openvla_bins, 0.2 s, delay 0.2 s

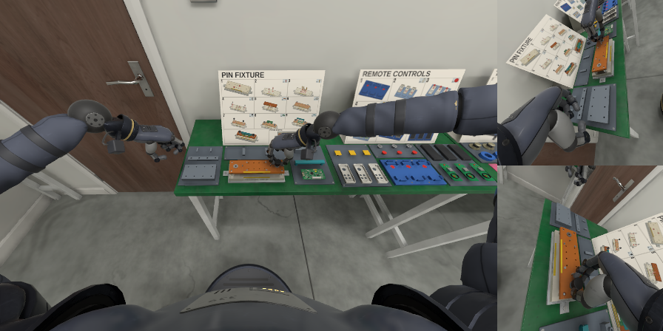R 108 -15 608, 0 61 79, -88 -38 29, 17, tips 16 29 124, 24 62 126, 6 62 126, -10 43 56, -22 42 51. L -262 -30 559, 0 61 79, -81 46 -35, 11, tips 18 -28 106, 17 -66 108, 7 -43 74, -10 -40 66, -21 -39 59. Base. Head 0 52. Camera 1347, 0 -61 -79

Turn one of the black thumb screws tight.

128 129 128 127 156 162 8 128 128 128 128 128 128 128 128 128 128 128 128 128 128 128 128 128 128 128 128 128 31 128 128 128 128 128 128 128 128 128 128 128 128 128 128 128 128 128 128 128 128
